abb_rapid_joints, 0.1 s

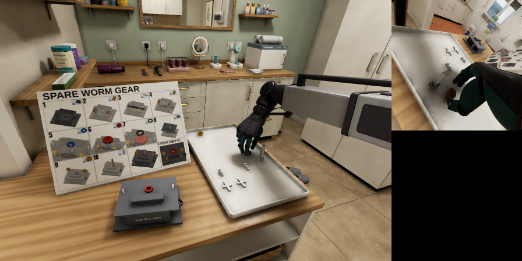R joints -19 80 196 33 -97 -116, 587 289 874, -1 0 -100, -70 71 0, 38, tips 14 21 122, 24 74 123, 6 74 123, -9 31 78, -18 32 70. Torso joints 696. Base. Camera -37 476 1297, 87 3 -50, 6 -100 4
MoveAbsJ [-19.3,79.6,195.6,33.2,-96.6,-116.5], vmax, fine, tool0;
g_MoveTo 38.2;
Set_thumb [14.5,20.9,121.9];
Set_index [23.6,73.8,123.1];
Set_middle [6.4,74.4,122.6];
Set_ring [-8.5,31.4,78.5];
Set_little [-18.4,32.4,70.4];
Set_torso [696.1];
Set_base [0.0,0.0,0.0];

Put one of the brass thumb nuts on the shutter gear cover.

MoveAbsJ [-19.4,78.8,197.4,33.2,-95.8,-117.0], vmax, fine, tool0;
g_MoveTo 38.8;
Set_thumb [14.5,20.7,121.9];
Set_ring [-8.8,31.1,77.8];
Set_little [-17.8,32.5,70.3];
